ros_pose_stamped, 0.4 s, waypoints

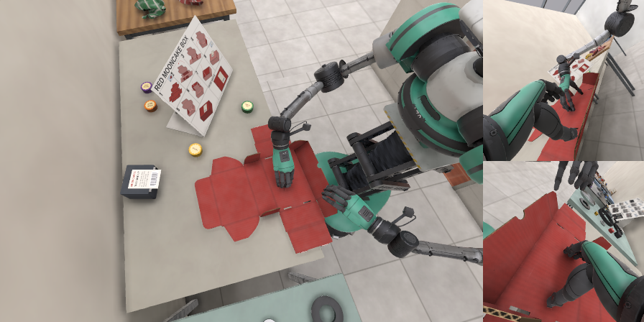R 505 -4 795, 3 3 -100, -1 100 3, 96, tips 15 -12 123, 21 104 125, 4 103 124, -13 105 121, -28 102 103. L 384 158 879, 34 -53 -77, -40 67 -63, 76, tips 15 -1 124, 21 -92 126, 4 -92 125, -12 -93 122, -27 -94 107. Base. Camera 717 283 1639, -6 -40 -91, -98 22 -3
right_pose: {position: {x: 0.5053, y: -0.0042, z: 0.7946}, orientation: {x: -0.007, y: 1.000, z: 0.013, w: 0.015}}
right_gripper: {position: 0.0960}
right_thumb: {thumb_x: 0.0149, thumb_y: -0.0118, thumb_z: 0.1227}
right_index: {index_x: 0.0210, index_y: 0.1037, index_z: 0.1249}
right_middle: {middle_x: 0.0045, middle_y: 0.1027, middle_z: 0.1243}
right_ring: {ring_x: -0.0127, ring_y: 0.1046, ring_z: 0.1214}
right_little: {little_x: -0.0280, little_y: 0.1025, little_z: 0.1033}
left_pose: {position: {x: 0.3835, y: 0.1582, z: 0.8785}, orientation: {x: -0.253, y: 0.907, z: -0.321, w: 0.098}}
left_gripper: {position: 0.0759}
left_thumb: {thumb_x: 0.0151, thumb_y: -0.0013, thumb_z: 0.1242}
left_index: {index_x: 0.0206, index_y: -0.0920, index_z: 0.1258}
left_middle: {middle_x: 0.0037, middle_y: -0.0924, middle_z: 0.1250}
left_ring: {ring_x: -0.0124, ring_y: -0.0928, ring_z: 0.1219}
left_little: {little_x: -0.0274, little_y: -0.0941, little_z: 0.1073}
base: {forward: 0.0000, left: 0.0000, turn_left: 0.000}

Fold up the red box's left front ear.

right_pose: {position: {x: 0.5034, y: -0.0067, z: 0.7796}, orientation: {x: -0.008, y: 1.000, z: 0.009, w: 0.008}}
right_thumb: {thumb_x: 0.0148, thumb_y: -0.0079, thumb_z: 0.1240}
right_index: {index_x: 0.0210, index_y: 0.1037, index_z: 0.1248}
right_middle: {middle_x: 0.0033, middle_y: 0.1054, middle_z: 0.1263}
right_little: {little_x: -0.0281, little_y: 0.1027, little_z: 0.1032}
left_pose: {position: {x: 0.3796, y: 0.1591, z: 0.8325}, orientation: {x: -0.259, y: 0.897, z: -0.343, w: 0.100}}
left_gripper: {position: 0.0766}
left_thumb: {thumb_x: 0.0152, thumb_y: -0.0010, thumb_z: 0.1242}
left_index: {index_x: 0.0207, index_y: -0.0921, index_z: 0.1255}
left_middle: {middle_x: 0.0037, middle_y: -0.0922, middle_z: 0.1249}
left_ring: {ring_x: -0.0124, ring_y: -0.0926, ring_z: 0.1219}
left_little: {little_x: -0.0274, little_y: -0.0944, little_z: 0.1078}
base: {forward: 0.0000, left: 0.0001, turn_left: 0.000}
